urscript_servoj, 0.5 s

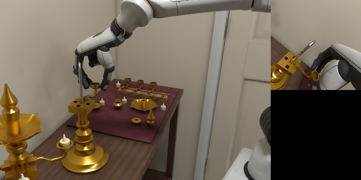R joints -28 -2 101 -33 51 5, 594 234 973, 9 -11 -99, 96 28 6, 32, tips 20 39 177, 33 92 178, 9 94 179, -14 61 80, -31 60 72. Torso joints 306. Base. Camera -1 868 1345, 52 -75 -42, -82 -58 2
servoj([-0.4843, -0.0357, 1.7600, -0.5747, 0.8926, 0.0899])
rq_move(195)
set_thumb([0.020, 0.039, 0.177])
set_index([0.033, 0.092, 0.178])
set_middle([0.009, 0.094, 0.179])
set_ring([-0.014, 0.061, 0.080])
set_little([-0.031, 0.060, 0.072])
set_torso([0.306])
set_base([0.000, 0.000, 0.0000])

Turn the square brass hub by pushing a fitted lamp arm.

servoj([-0.4822, -0.0352, 1.7594, -0.5803, 0.9060, 0.1066])
rq_move(188)
set_thumb([0.021, 0.038, 0.177])
set_index([0.033, 0.094, 0.178])
set_middle([0.009, 0.096, 0.178])
set_ring([-0.014, 0.058, 0.088])
set_little([-0.031, 0.057, 0.080])
set_base([0.000, 0.000, -0.0002])
